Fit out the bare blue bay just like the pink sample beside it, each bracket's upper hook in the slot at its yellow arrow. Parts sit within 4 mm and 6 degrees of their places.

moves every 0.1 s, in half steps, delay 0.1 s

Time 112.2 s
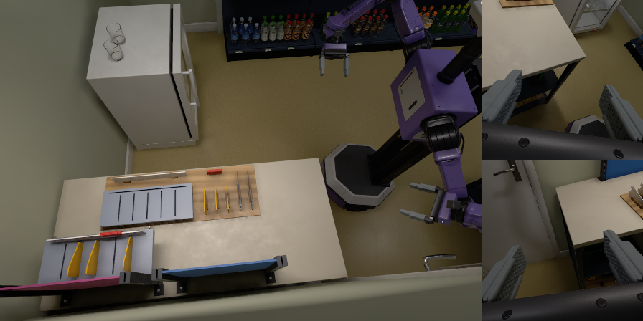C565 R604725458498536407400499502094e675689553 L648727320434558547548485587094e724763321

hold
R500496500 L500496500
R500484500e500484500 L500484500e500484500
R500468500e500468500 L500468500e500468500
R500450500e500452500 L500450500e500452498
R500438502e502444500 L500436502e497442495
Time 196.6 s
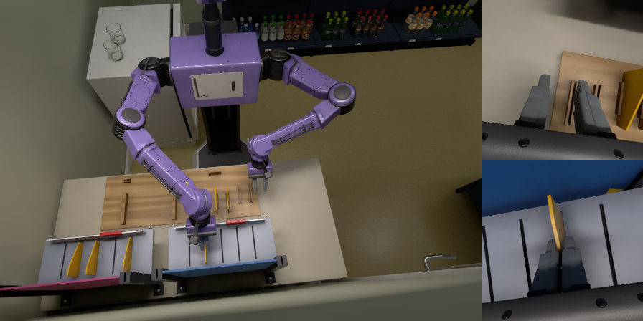C565 R471750281505586449401499490007e412685368 L523769341505587450401500490031e592693401

R500496500
R500488500
R500480502
R500474502
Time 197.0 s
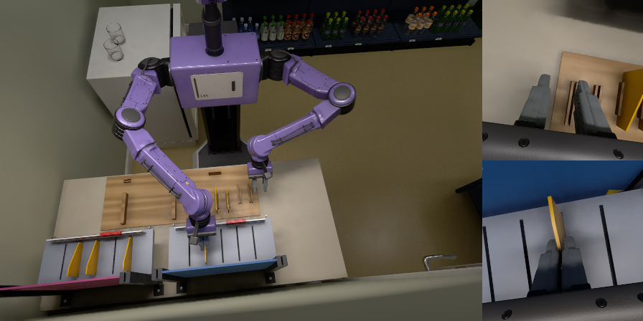C565 R471749281505586449401499490007e412684368 L523769341505587450401500490031e592693401

R500468502
R499460502
R498446507
R499438519500500500503
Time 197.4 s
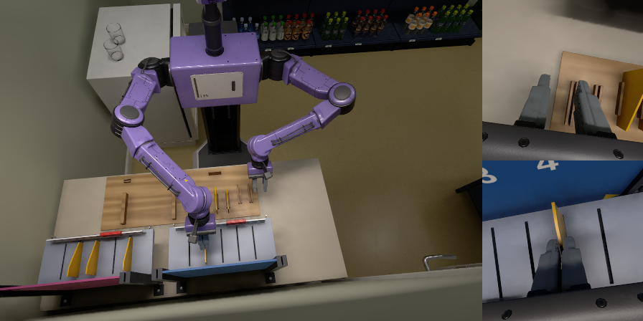C565 R471743282505586449401499490007e411681369 L523769341505587450401500490031e592693401

R498448552
R498464585502500500507e456446529
R497482612
R496494625502500500504
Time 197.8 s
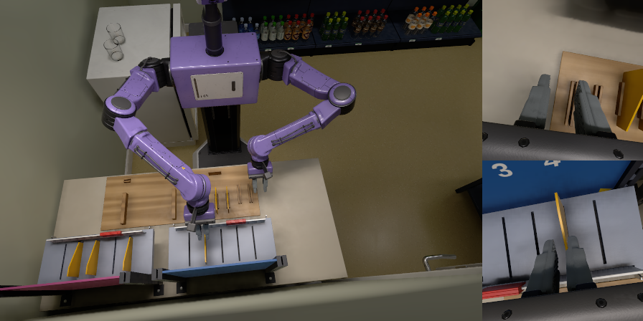C565 R471735293505586449401500490014e405673373 L523769341505587450401500490031e592693402

R497506629
R500518626502500500503
R504534614
R507552603502500501504
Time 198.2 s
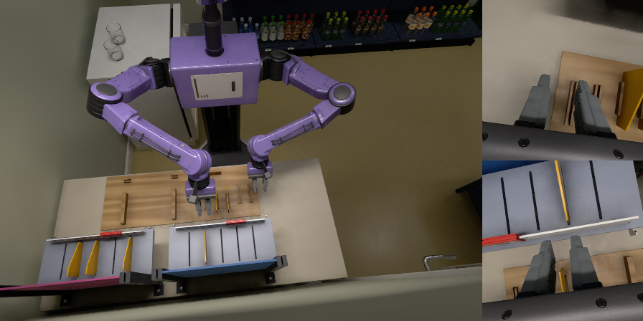C565 R471737311505586449401500490021e398668378 L523769341505587450401500490031e592693402

R510574590
R513594579502500501504
R516608572502500500500
R518612566
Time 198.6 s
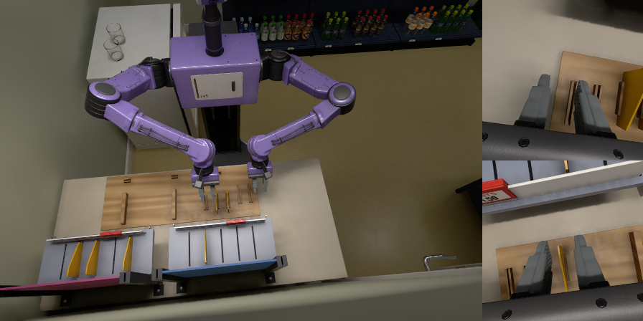C565 R473751327505586450401499490029e397669377 L523769341505587450401500490031e592693402

R517606560
R514592550
R511562534
R504534517502500500503
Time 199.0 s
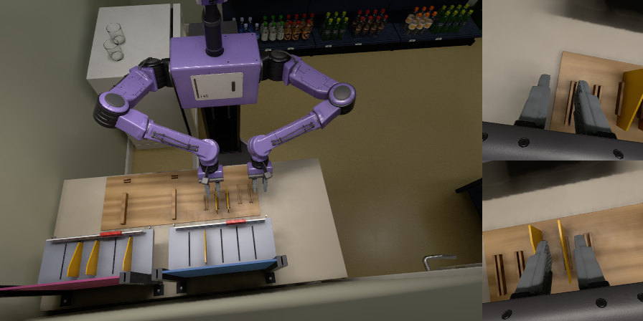C565 R475767336505586450400500490029e402675373 L523769341505587450401500490031e592693402

hold
R500506502
R500502500500500500500
hold
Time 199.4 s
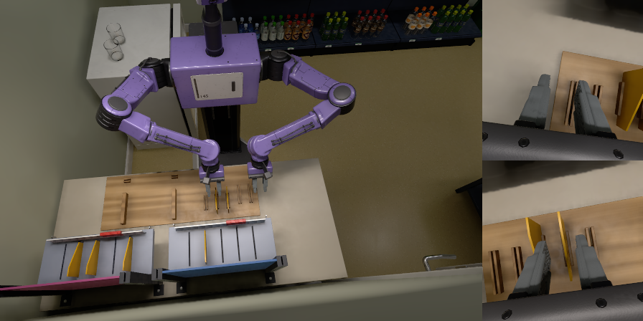C565 R476769337505587451400500490032e403676373 L523769341505587450401500490031e592693402

hold
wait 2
R500514500
R500530500
R501556498
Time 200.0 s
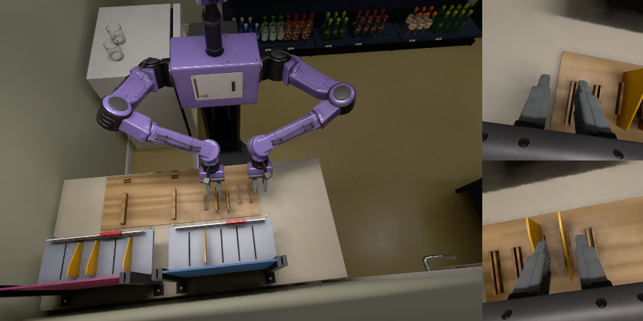C565 R476770337505587450400500490032e404677372 L523769341505587450401500490031e592693402

R501570498500500500494
R501574498
R502564500500500500492
R500546500
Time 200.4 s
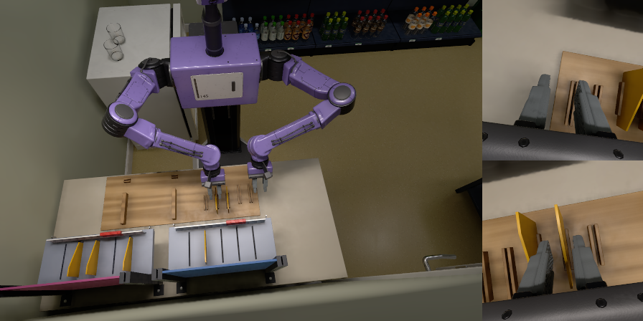C565 R476781336505587451400500490023e407684369 L523769341505587450401500490031e592693402

R500530502
hold
R500508500
R500502500
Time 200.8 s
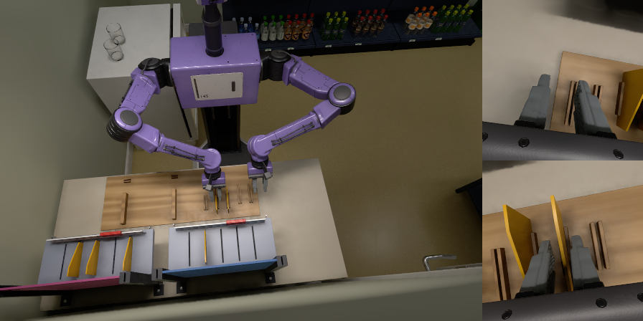C565 R476786336505587450400500490023e408686368 L523769341505587450401500490031e592693402

R500500500500500500477
hold
hold
hold
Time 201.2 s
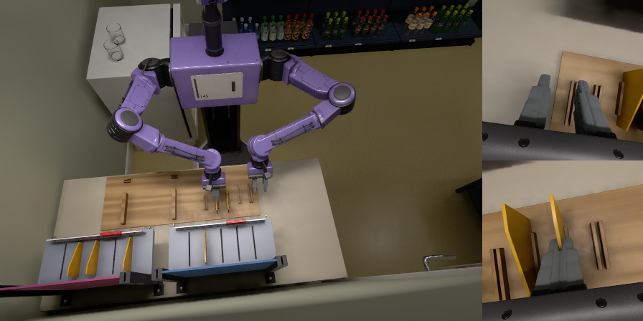C565 R476786336505587450401500490002e408686368 L523769341505587450401500490031e592693402

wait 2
R500484500
R500464500
R501432498e485454514
R502408493e482442521
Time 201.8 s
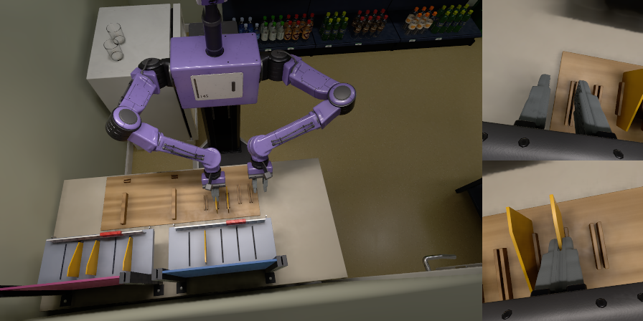C565 R476781336505587450400500490002e407683369 L523769341505587450401500490031e592693402

R506390482e480436526
R508380475e478440528
R512372466e482442529
R515368461498500499500
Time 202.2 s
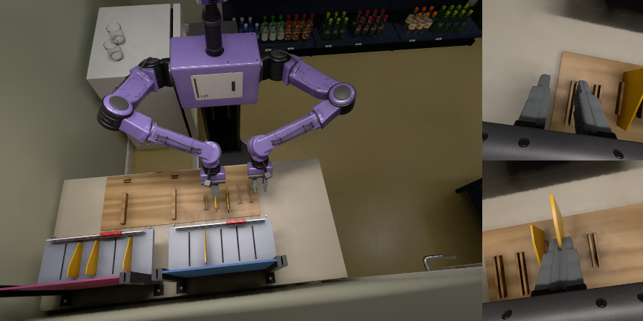C565 R477765333505587450400500490002e404675373 L523769341505587450401500490031e592693402

R517366459
R516368457
R515374453
R516384447
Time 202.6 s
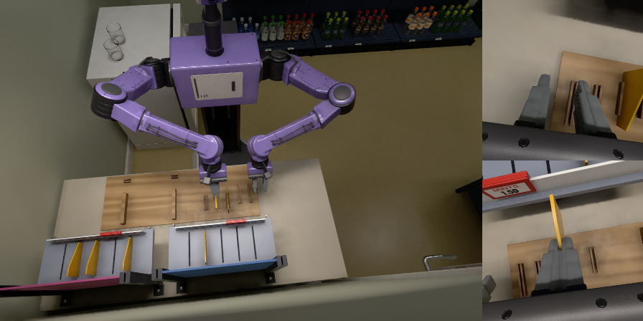C565 R480740325505586450401500490002e402665378 L523769341505587450401500490031e592693402

R514404433498500500500
R515428418
R516456397
R514480381
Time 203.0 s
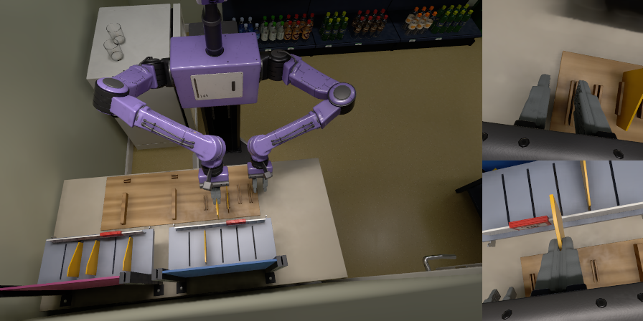C565 R483726313505586449401500490002e406664378 L523769342505587450401500490031e592693401

R513498371
R513510369
R510524384
R508538407
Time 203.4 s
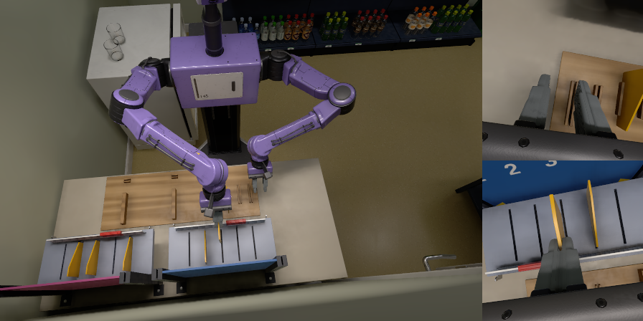C565 R485726294505586450401500490002e415670374 L523769341505587450401500490031e592693401

R506558441
R502572467
R501578485
R498572492
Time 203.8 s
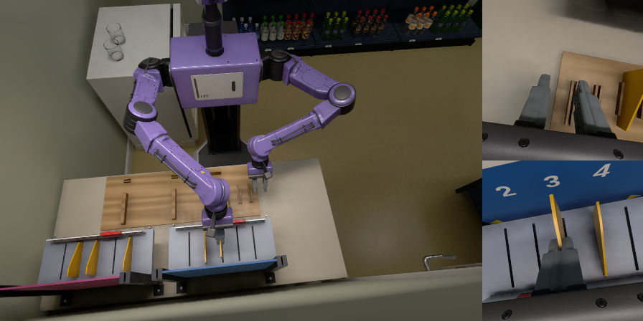C565 R486737284505586449400500490002e423681370 L523769341505587450401500490031e592693402

R500552498
R500530500
R500512500
hold
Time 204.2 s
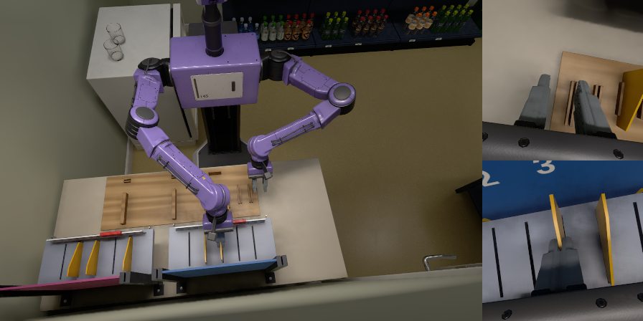C565 R486744283505586449401500490002e423684369 L523769341505587450401500490031e592693402

hold
hold
R500506500
R502512500
R502518500
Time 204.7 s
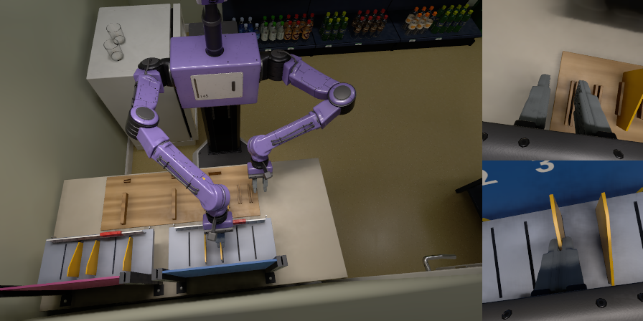C565 R486745283505586449401500490002e423684369 L523769341505587450401500490031e592693402

R500520500
R500520500
R498520500
R498516500
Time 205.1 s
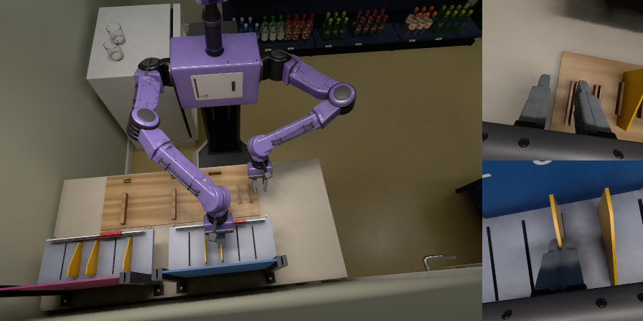C565 R486748283505586449401500490002e423686368 L523769341505587450401500490031e592693402

R498510500500502500510
R498504500500502500506
hold
R500500500
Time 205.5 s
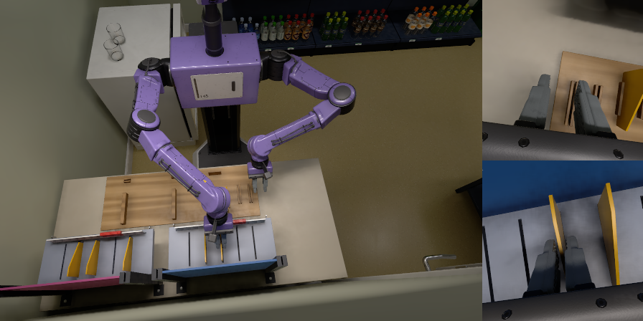C565 R485750283505586449400500491007e423686368 L523769341505587450401500490031e592693402

hold
hold
R500500500
hold
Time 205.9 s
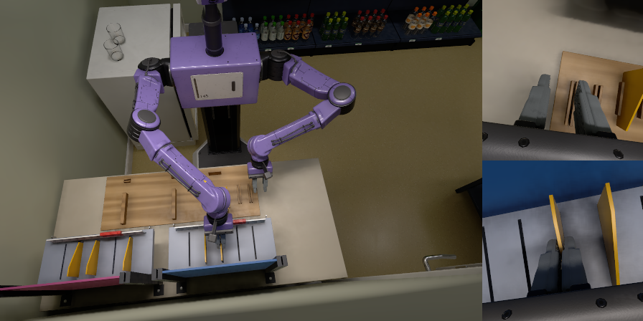C565 R485750283505586449400500491007e423686368 L523769341505587450401500490031e592693402

hold
hold
R500494500 L479500499
R500488500 L456500497
R500480500 L422498493
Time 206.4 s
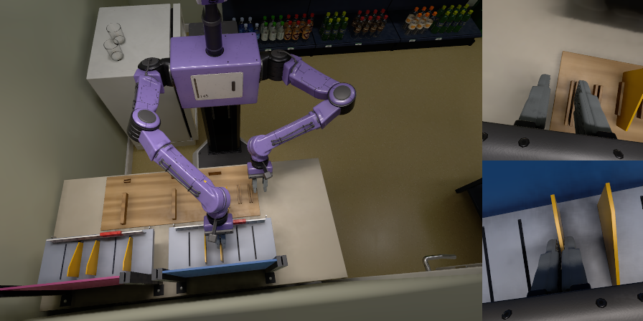C565 R486750283505586449400500491007e423686368 L522769341505587450401500490031e590693399

R498474500 L394496489
R498462500 L375496488
R496452501500500500503 L371498489
R488442509 L380498491
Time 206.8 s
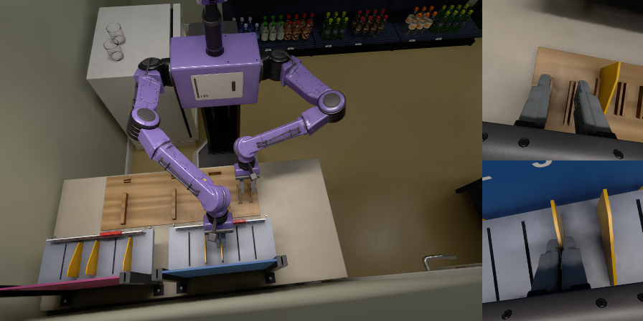C565 R485745283505586449400500491007e423684369 L505769339506587451401500490031e575692388

R472442521500500500515 L399500492
R444460541 L433502496
R418484559502500500513 L465502498
R397504573
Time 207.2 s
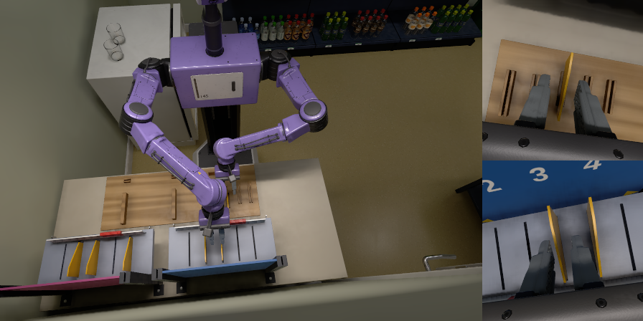C565 R480737287505586449400500491035e413676371 L489769338506587451401500490031e563693383

R388512581502500500512 L496500499
R385516584e372470550
R385518584500500500513
R385520584
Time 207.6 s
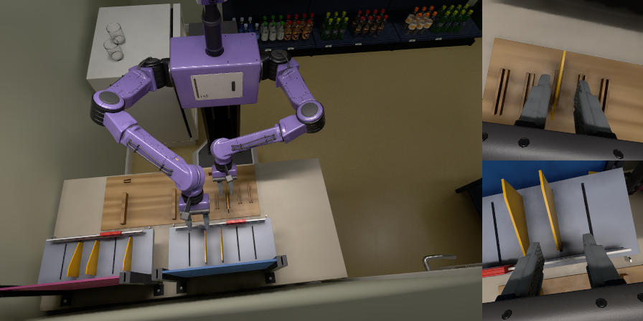C565 R461738300505586449400501491060e391671379 L488769338505587450401500490031e563694382

R385520584502500501513
R385518584
R385518584502500501513
R385518584
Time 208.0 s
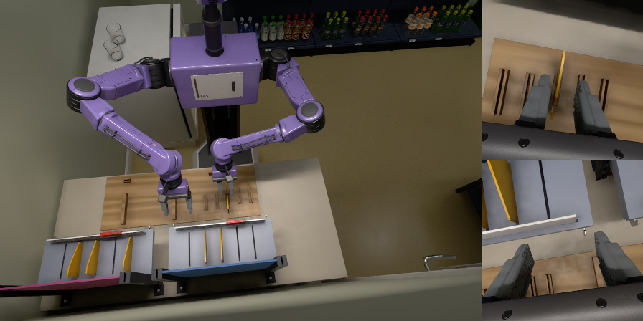C565 R442741313505586449400500491086e371672391 L488769338505587450401500490031e563694382

R386518582502500500507
R404516571
R425514556
R457510533
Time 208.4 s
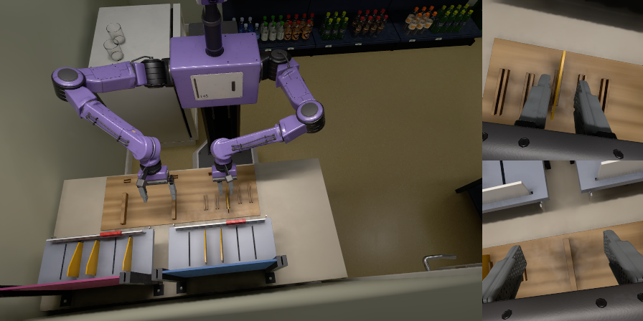C565 R425743326506586449400501490094e355681407 L488769338505587450401500490031e563694382

hold
hold
hold
hold
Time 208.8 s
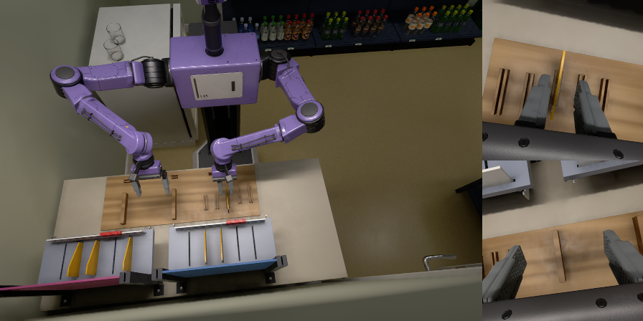C565 R421744329506586449400501490094e353683409 L488769338505587450401500490031e563694382

hold
hold
hold
R500500500 L502516500
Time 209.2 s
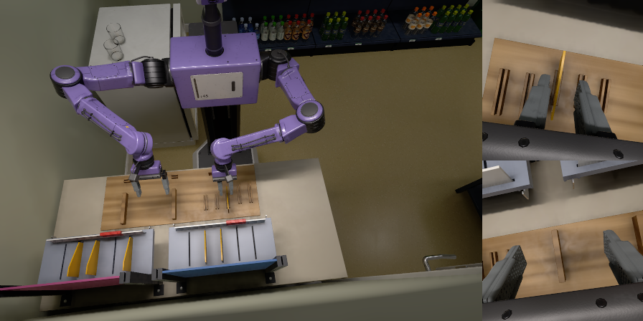C565 R421744329505586449400501490094e353683409 L488769338505587450401500490031e563694382

L502532500
L501556498
L501572498500500500495
L501574498
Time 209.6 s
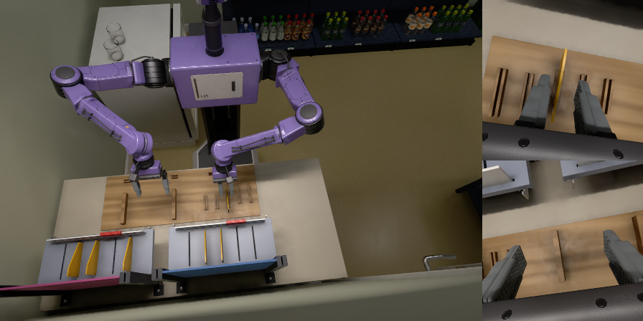C565 R421744329505586449400501490094e353683409 L488775338505587450401500490031e562698382

L503564497500500500497
L502546500
L500530500
L500516502
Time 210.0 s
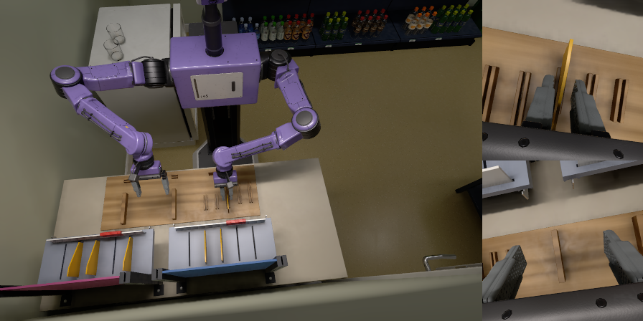C565 R421744329505586449400501490094e353683409 L489785337506587451401500490023e560703381

hold
hold
L500500500500500500477
hold
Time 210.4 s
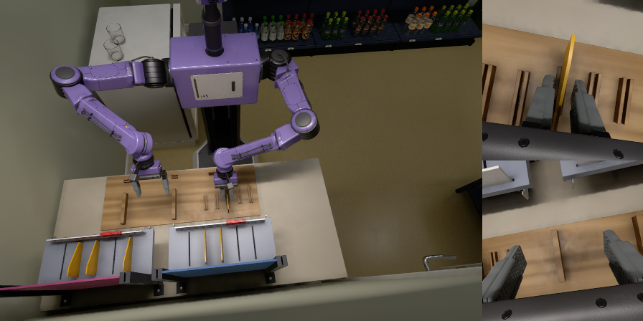C565 R421744329505586449400501490094e353683409 L489786337505587450401500490022e560703381

hold
hold
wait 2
L500484500
L500466500
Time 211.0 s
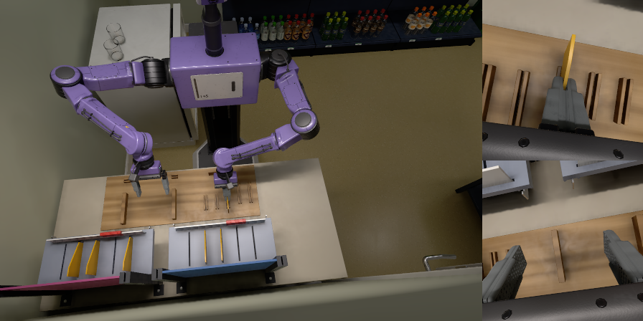C565 R421744329505586449400501490094e353683409 L489786337505587451401500490003e560703381

L504438499
L509416496
L522400488
L533392482e540448521
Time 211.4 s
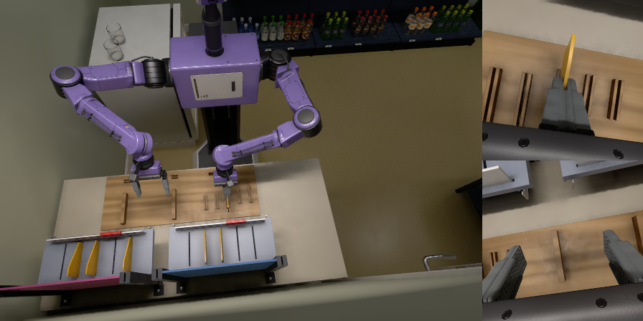C565 R421744329505586449400501490094e353683409 L489778337505587450401500490003e562699382

L543386475
L549384471498500500500
L554382468
L554382468
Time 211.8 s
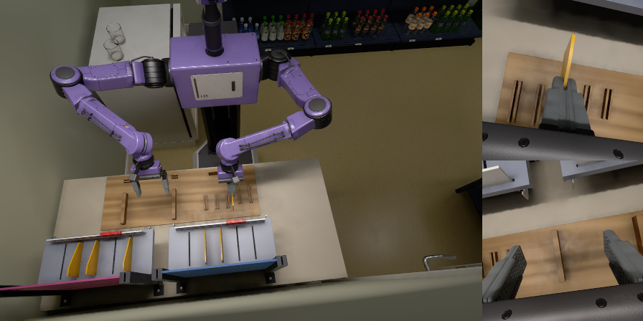C565 R421744329505586449400501490094e353683409 L496757333505586450401500490003e572687387

L553382466
L553384464
L551394456
L547410447
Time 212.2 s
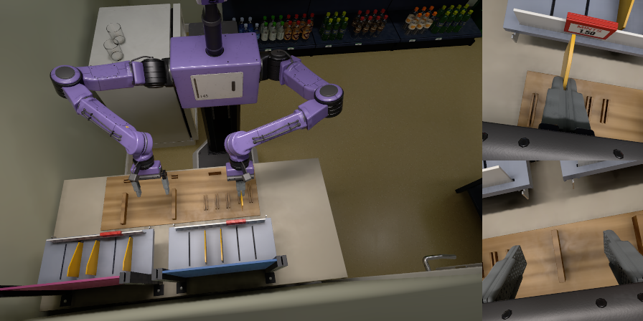C565 R421744329505586449400501490094e353683409 L505738327505586450401500490003e577680393

L540430430
L532452414
L523474395498500499500
L518492382
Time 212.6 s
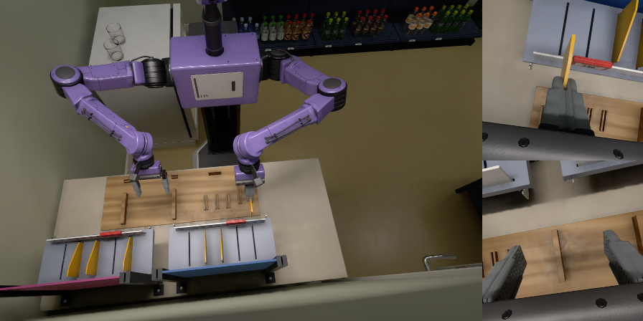C565 R421744329505586449400501490094e353683409 L512726315505587450401500490003e575678392

L514506375
L513514377
L512530398
L509544421498500500500
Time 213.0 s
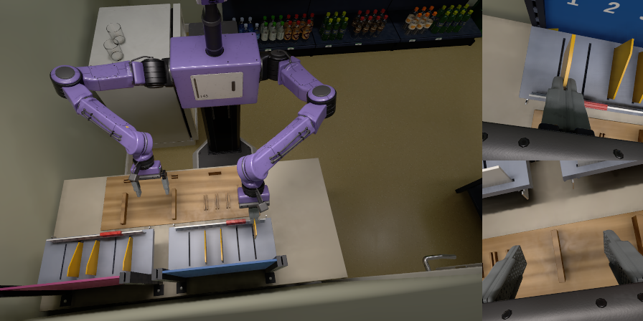C565 R421744329505586449400501491094e353683409 L514727295505586450401500490003e565682386

L505560453
L502572475
L500574490
L501568496
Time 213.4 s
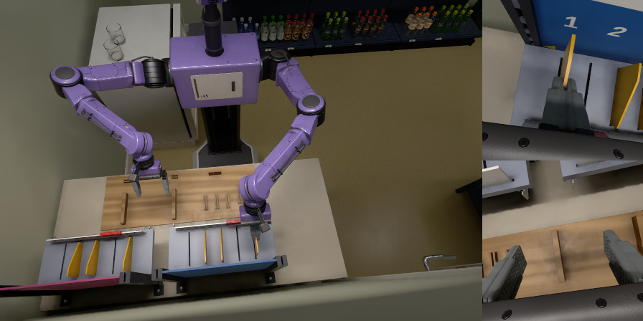C565 R421744329505586449400501490094e353683409 L515737287505586449401500490003e561688383

L500546498
L500528500
hold
hold
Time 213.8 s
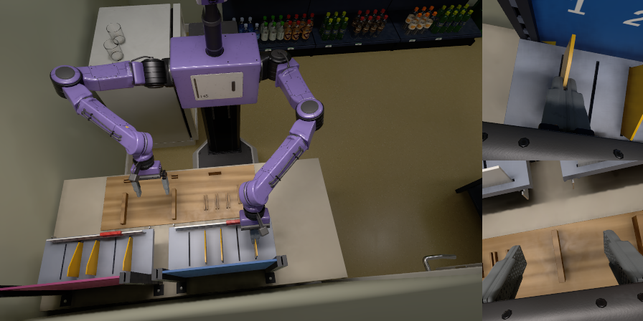C565 R421744329505586449400501490094e353683409 L515744286505586449401500490003e561691382

hold
hold
L502506500
L504512499
L504518499
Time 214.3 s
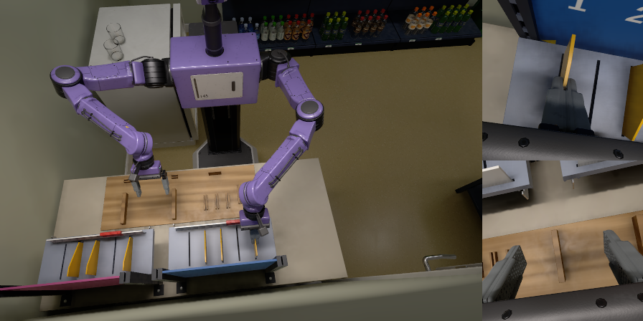C565 R421744329505586449400501490094e353683409 L515745286505586449401500490003e561692382

L502520500
L502520500
L502520500
L502516500
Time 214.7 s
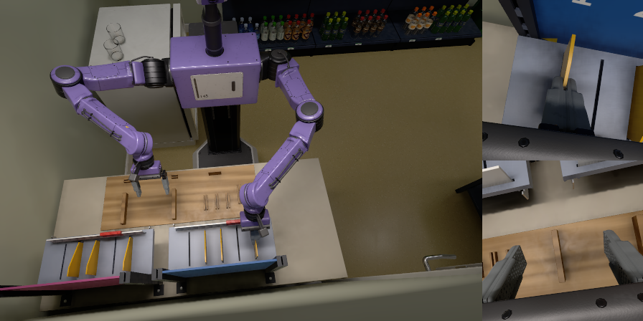C565 R421744329505586449400501490094e353683409 L516748286505586449401500490003e561693382

L502512500500500500510
L502506501500500500506
hold
hold
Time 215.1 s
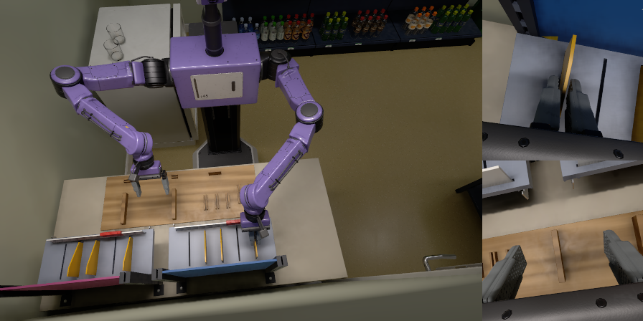C565 R421744329505586449400501490094e353683409 L516750286505586449401500490007e562694382

hold
hold
hold
L500494500
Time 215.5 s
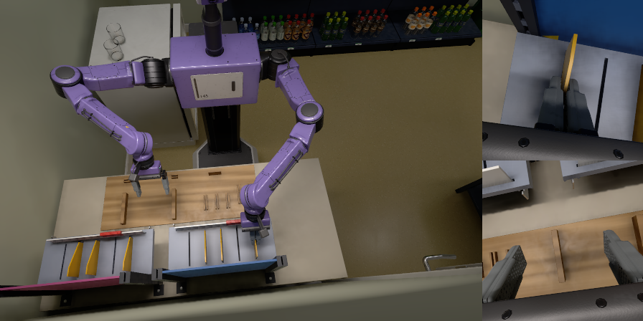C565 R421744329505586449400501490094e353683409 L516750286505586449401500490007e562694382

L500488500
L500480500
L498472500
L498462500
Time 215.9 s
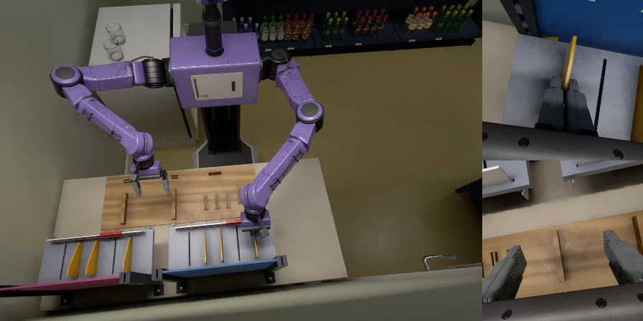C565 R421744329505586449400501490094e353683409 L516748286505586449401500490007e562693382

L499454502500500500505
L494438508498500500500
L484424518496500499530
L463420540492500500500
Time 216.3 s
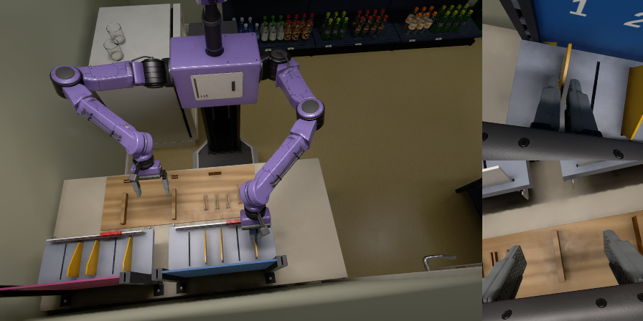C565 R421744329505586449400501490094e353683409 L515740287505586449400500490026e562688383

L444424563487500499530
L427430580485500498500
L422434585483500498523e506456517
L426442582483500498500
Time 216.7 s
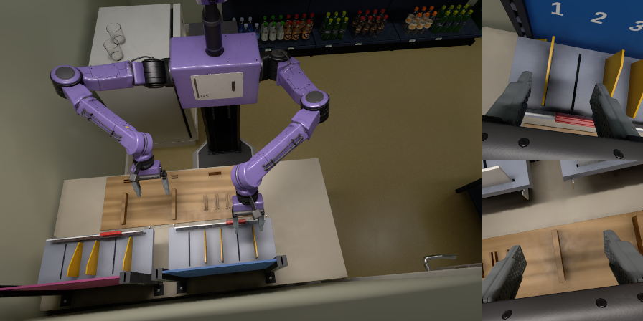C565 R421744329505586449400501490094e353683409 L506727297506582443400500490085e564680386

L435452572485500498500
L456470548
L476488527
hold
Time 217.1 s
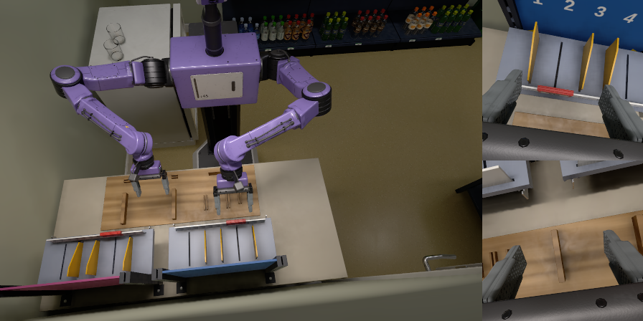C565 R421744329505586449400501490094e353683409 L496720308507577436401500490093e563675388

hold
hold
hold
hold
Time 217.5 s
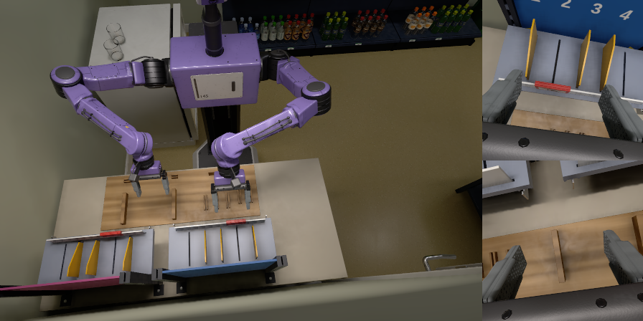C565 R421744329505586449400501490094e353683409 L496720308507577436400500490093e563675388

L486506485502500501491
L469516465506500500472
L446528439511500501500
L426536419515500501481
